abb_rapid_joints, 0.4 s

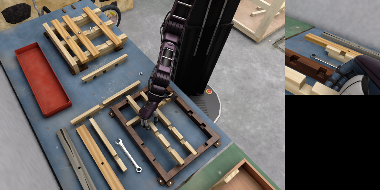R joints -2 12 17 85 -1 -41 55, 460 -368 67, 40 18 -90, 53 -85 6, 13, tips 13 25 104, 20 51 105, 5 51 106, -9 36 47, -18 35 43. Torso joints 831. Base. Camera 827 -447 875, -55 5 -84, 9 100 1
MoveAbsJ [-2.2,12.4,17.3,84.5,-1.0,-40.6,54.7], vmax, fine, tool0;
g_MoveTo 13.4;
Set_thumb [12.7,25.0,104.3];
Set_index [20.0,51.4,105.0];
Set_middle [4.8,50.6,105.7];
Set_ring [-8.8,35.6,47.3];
Set_little [-18.3,35.0,42.9];
Set_torso [831.1];
Set_base [0.0,0.0,0.0];

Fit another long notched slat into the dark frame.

MoveAbsJ [-1.8,12.1,17.3,81.9,-1.5,-38.3,54.7], vmax, fine, tool0;
g_MoveTo 0.0;
Set_thumb [13.7,38.9,100.1];
Set_index [19.2,45.8,103.3];
Set_middle [4.6,43.0,102.5];
Set_ring [-9.0,35.9,47.2];
Set_little [-17.9,34.2,43.5];
Set_base [-0.1,0.1,0.0];
